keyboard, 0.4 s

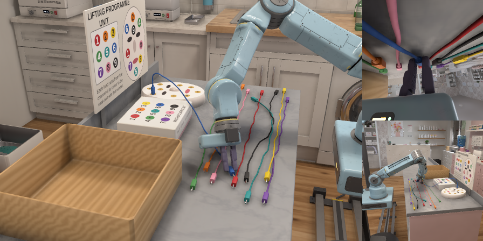R 130 539 831, 11 82 -56, 98 0 19, 11. Base. Camera 554, 0 44 90, 100 0 0

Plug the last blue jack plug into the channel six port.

> a5 r23 w12 i4 j1 x11
